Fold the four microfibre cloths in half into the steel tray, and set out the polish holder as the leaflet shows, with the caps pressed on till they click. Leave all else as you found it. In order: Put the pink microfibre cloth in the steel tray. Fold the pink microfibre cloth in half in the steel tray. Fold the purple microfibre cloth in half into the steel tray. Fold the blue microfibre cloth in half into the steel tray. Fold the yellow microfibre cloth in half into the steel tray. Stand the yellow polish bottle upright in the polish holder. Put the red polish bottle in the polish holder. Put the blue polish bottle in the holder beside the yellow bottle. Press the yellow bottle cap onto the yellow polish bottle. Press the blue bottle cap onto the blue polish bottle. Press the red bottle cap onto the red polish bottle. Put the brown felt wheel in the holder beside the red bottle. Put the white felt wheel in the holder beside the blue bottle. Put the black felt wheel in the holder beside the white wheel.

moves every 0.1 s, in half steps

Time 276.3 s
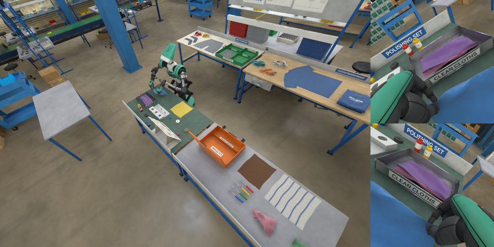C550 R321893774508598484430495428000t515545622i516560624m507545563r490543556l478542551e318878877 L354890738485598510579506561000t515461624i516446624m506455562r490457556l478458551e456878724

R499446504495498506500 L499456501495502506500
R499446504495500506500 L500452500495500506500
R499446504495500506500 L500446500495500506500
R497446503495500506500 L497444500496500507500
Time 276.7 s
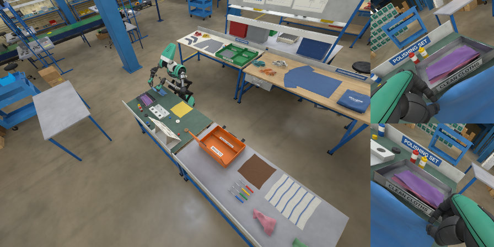C550 R321881774504598480431488429000t515545622i516560624m507545563r490543556l478542551e316875876 L353879738480598506578512561000t515461624i516446624m506455562r490457556l478458551e453876723

R499448501493500505500e487482491 L497444500496500507500
R499448501493500505500 L497444497493500507500
R497446500493500507500 L497446497493500507500
R497448500493500507500 L497448497495500506500
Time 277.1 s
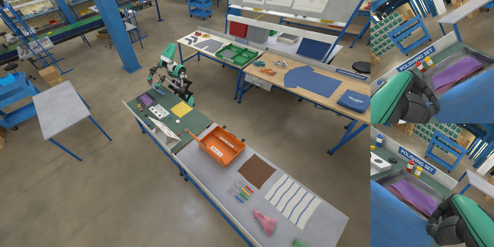C550 R320870774499597475432482429000t515545622i516560624m507545563r490543556l478542551e313872873 L353867737475597502578519560000t515461624i516445624m506455562r490457556l478458551e449874721

R494448498493500507500 L494448495495500506500
R491450495493500507500 L491448492495500509500
R488450492495500506500 L488450489495500509500
R487450488493500505500 L487450488493500507500
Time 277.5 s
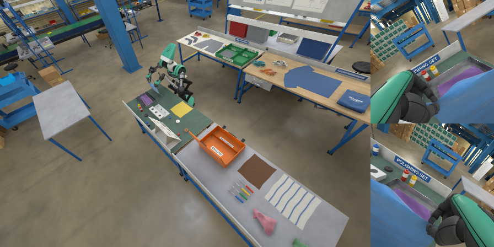C550 R318859773495596471433475430000t515545622i516560624m507545563r490543556l478542551e311869869 L350856735470595498576525559000t515461624i516445624m506455562r490457556l478458551e444870719

R485450487492500506500 L487450488493500507500
R482452487493500507500 L485450487495500509500e481476491
R481454486493500507500 L484452485495500509500
R484460485493500505500 L485458487495500506500
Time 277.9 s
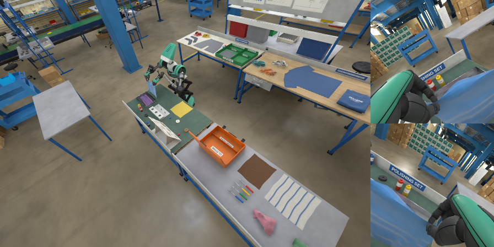C550 R314849769490594466434468432000t515545622i516560624m507545563r490543556l478542551e309865864 L347846732464593494575532558000t515461624i516445624m506455562r490457556l478458551e439866717

R488472489495500503500 L488470489496500504500
R494482495497500503500 L493482493
hold
R500498500499500501500
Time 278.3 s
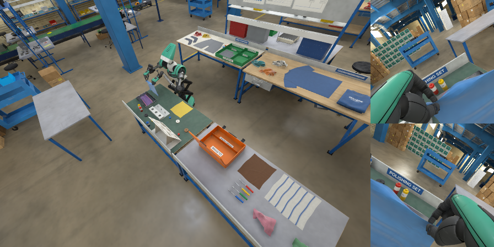C550 R313846768489593465435466432000t515545622i516560624m507545563r490543556l478542551e308864862 L345843731463593493574534557000t515461624i516445624m506455562r490457556l478458551e437864717

hold
hold
hold
hold
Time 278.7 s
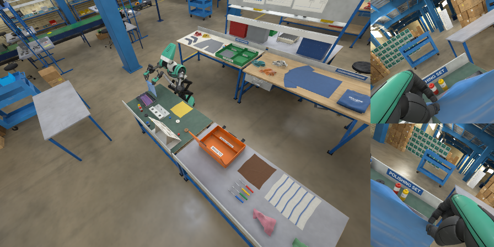C550 R313846768489593464435466432000t515545622i516560624m507545563r490543556l478542551e308864863 L345843731463593493574534558000t515461624i516445624m506455562r490457556l478458551e437864717

hold
hold
hold
hold
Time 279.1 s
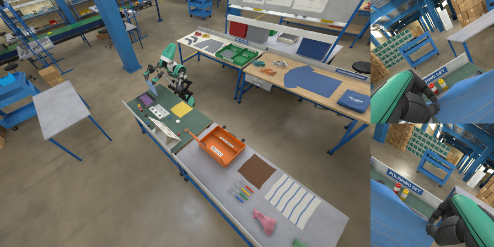C550 R313846768489593464435466432000t515545622i516560624m507545563r490543556l478542551e308864863 L345843731463593493574534558000t515461624i516445624m506455562r490457556l478458551e437864717

hold
hold
hold
hold
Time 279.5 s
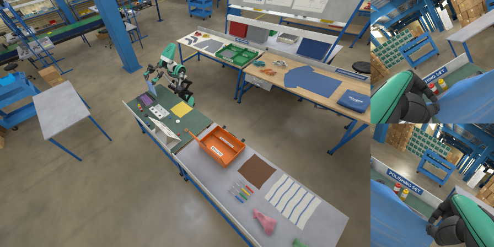C550 R313846768489593464435466432000t515545622i516560624m507545563r490543556l478542551e308864863 L345843731463593493574534558000t515461624i516445624m506455562r490457556l478458551e437864717

hold
hold
hold
hold
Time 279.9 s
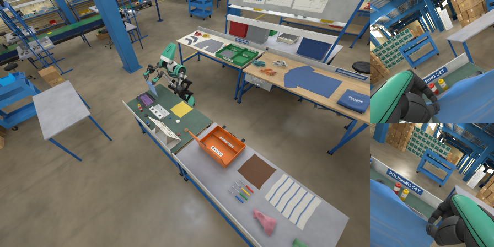C550 R313846768489593464435466432000t515545622i516560624m507545563r490543556l478542551e308864863 L345843731463593493574534558000t515461624i516445624m506455562r490457556l478458551e437864717

hold
hold
hold
hold
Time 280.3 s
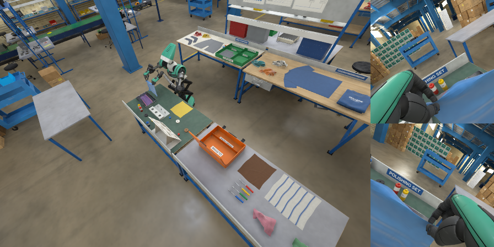C550 R313846768489593464435466432000t515545622i516560624m507545563r490543556l478542551e308864863 L345843731463593493574534558000t515461624i516445624m506455562r490457556l478458551e437864717

hold
hold
hold
hold
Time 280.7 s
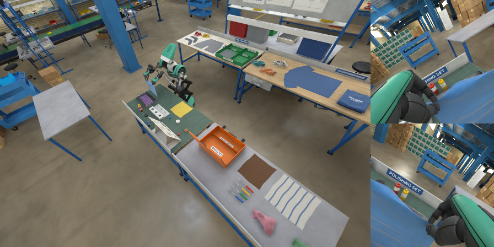C550 R313846768489593464435466432000t515545622i516560624m507545563r490543556l478542551e308864863 L345843731463593493574534558000t515461624i516445624m506455562r490457556l478458551e437864717

hold
hold
hold
hold
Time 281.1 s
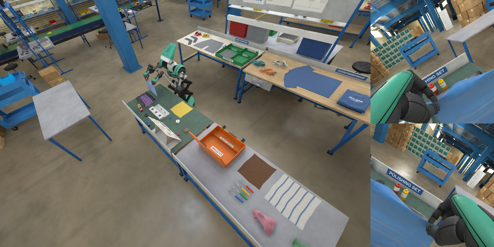C550 R313846768489593464435466432000t515545622i516560624m507545563r490543556l478542551e308864863 L345843731463593493574534558000t515461624i516445624m506455562r490457556l478458551e437864717

hold
hold
hold
hold
R496498496 L496498496
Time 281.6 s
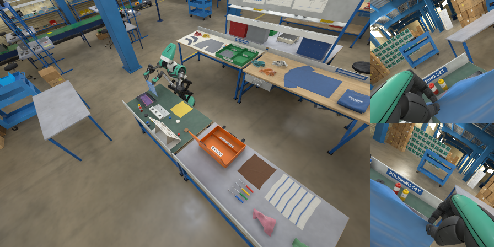C550 R313846768489593464435466432000t515545622i516560624m507545563r490543556l478542551e308864863 L345843731463593493574534558000t515461624i516445624m506455562r490457556l478458551e437864717

R490496491 L491498489
R480496480501500499500 L480498480
R471496472 L473496473
R467496468 L467496468
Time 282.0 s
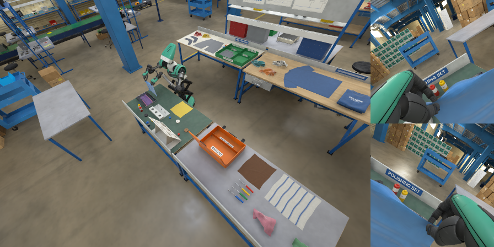C550 R309845764489593465434467432000t515545622i516560624m507545563r490543556l478542551e308863860 L341842727463593493575534558000t515461624i516445624m506455562r490457556l478458551e435863717

R465496467 L465496467501500499500
R465496467501500499500 L467498468t501492498i501507498m500500501
R467496468t501505499i501496499 L467496468t501493498i501506498
R467496468t500504499i500497499 L467498465
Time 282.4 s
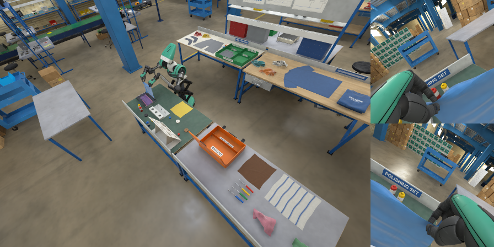C550 R301844757490594466434468432000t515545622i516560624m507545563r490543556l478542551e308862855 L334842720464593494575532558000t515460624i516445625m506455563r490457556l478458551e431861717

R465498467500502500500 L465498467500500500500i501507498
R465498467i500496499 L467498468
R466498469499500499500t501506498i501494499 L467500468500500500500
R466498469t501505498i501495499e498486482 L466500469t500492498
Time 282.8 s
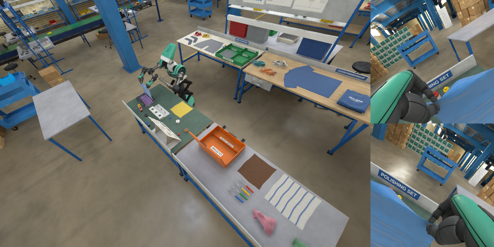C550 R294844750491594466434469432000t515545623i516560624m507545563r490543556l478542551e308860850 L327842713465593495575532558000t515461624i516446625m506455563r490457556l478458551e427859718

R464498468500500500500t501504499 L464498468501500499500
R463500467501500499500t501507498i501494498 L463500467t501489497i502509497
R461500465t501509497i501492498 L461500465t501490497
R461502465t501511496i501489497 L461502465500498500500t501488496i502511496
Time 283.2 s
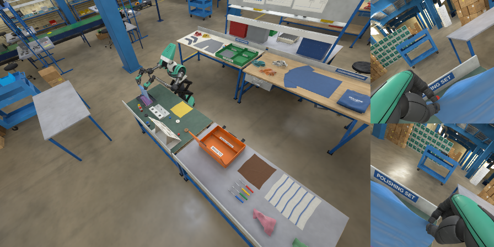C550 R286844742492594467433471431000t515546623i516561624m507545563r490543556l478542551e308856844 L318842706466594496576530558000t516460624i517446625m506455563r490457556l478458551e421857719

R461504465501502499500t502513495i502487496 L464502465501498499500t501486495i502513495
R463502467t502515493i503485494 L464504468t501484494i502515494
R466504469500500500500t502517493i503484494 L466506469t501482493i502517493
R470506473500500500500 L469506472500500500500t501480492i502519492
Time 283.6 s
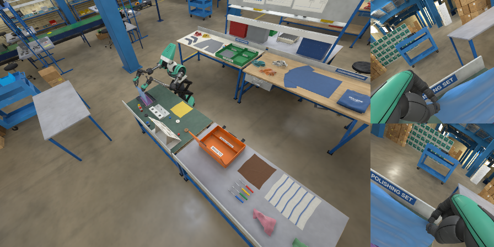C550 R277845735493595468433472431000t516546623i517560625m507545563r490543556l478542551e310853838 L310843698467594496576529559000t515460624i516446625m506455563r490457556l478458551e415853721

R473510476501500499500 L473510476501500499500
R478520483t501513494i501486495 L479520481501500499500i503519492
R484530485501500499500t501507497i501492497 L484530485501500499500t499485494i498513494e497500503
R490530491t501505498i501494498 L491530489t498490497i497508497
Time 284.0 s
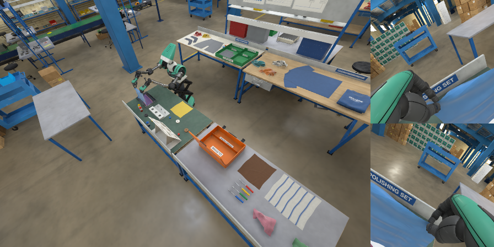C550 R272850731495595469433474431000t515546623i516560625m507545563r490543556l478542551e311852834 L305847694469595498577527559000t516460624i518447625m506455563r490457556l478458551e412851722

R494520495 L495520493
R499510499 L499510499
hold
L501498501
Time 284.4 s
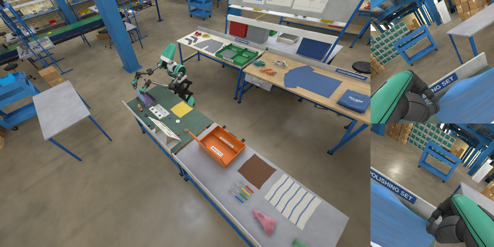C550 R272853730495595469433474431000t515546623i516561625m507545563r490543556l478542551e311853834 L304850693469595498576527559000t515460625i516446626m506455563r490457556l478458551e412852722

hold
hold
hold
hold
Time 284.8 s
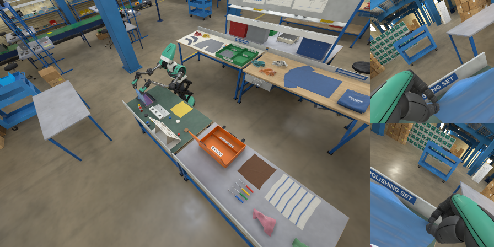C550 R272853730495595469432474431000t515546623i516561625m507545563r490543556l478542551e311853834 L304850693469595498576527559000t515460625i516446626m506455563r490457556l478458551e412852722

hold
R503502503 L503502503501500499500
R507506507501500499500 L507506507
R513514512 L513514512501500499500
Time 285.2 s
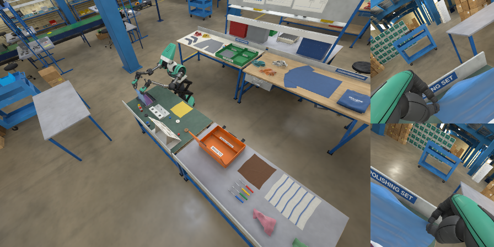C550 R272853731495595470432474431000t515546623i516561625m507545563r490543556l478542551e311854835 L305851694469595498577526559000t515460625i516446626m506455563r490457556l478458551e413853722

R519520517503500497500 L519518517503500497500
R522522520504500498500 L522522520504500496500
R522522520504500498500 L522522520504500496500
R522524520503500497500 L522524520
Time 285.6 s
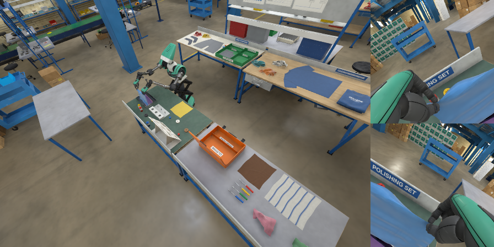C550 R277858735496596472432477430000t515546623i516561625m507545563r490543556l478542551e311858839 L310855698472596500577523559000t515460625i516446626m506455563r490457556l478458551e416857721

R521526521503500497500 L522524520503500497500
R521526519503500497500 L521526519504500496500
R521526519504500496500e499512523 L521524519
R522526520 L521524519503500497500
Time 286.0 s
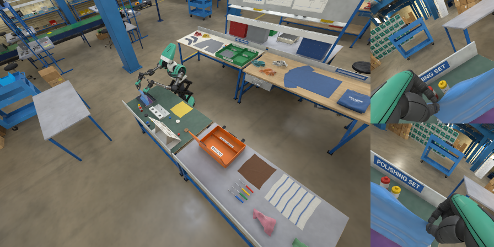C550 R281864739498596474431480430000t515546623i516561625m507545563r490543556l478542551e311862843 L314861702473596502577520560000t515460625i516446626m506455563r490457556l478458551e421861721

R522524520503500497500 L522526520503500497500
R521526519503500497500 L522526520503500497500
R521526519503500497500 L521526519501500496500
R521526519503500497500 L521526519501500496500
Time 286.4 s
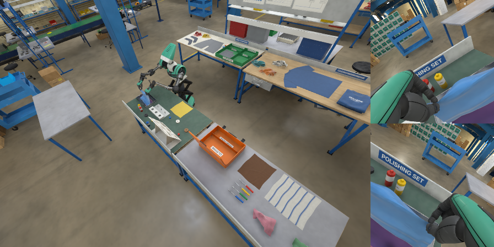C550 R286870743500597475431482430000t515546623i516561625m507545563r490543556l478542551e311866848 L319867706475597503578518561000t515460625i516446626m506455563r490457556l478458551e425866721

R521524519503500497500 L521526519503500497500
R521526519503500497500 L521526519503500497500
R521526519504500498500 L521526519503500497500
R521526519504500498500 L522526520503502497500
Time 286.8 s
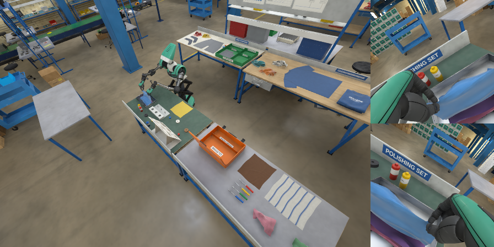C550 R291875747501597477431485430000t515546623i516561625m507545563r490543556l478542551e312869852 L323872710477597505578515561000t515460625i516446626m506455563r490457556l478458551e430869721

R522526520504500496500 L522526520504502496500
R522526520 L521526519
R521526519503498497500 L521526519503500497500
R521526519503498497500 L521526519503500497500e523508499
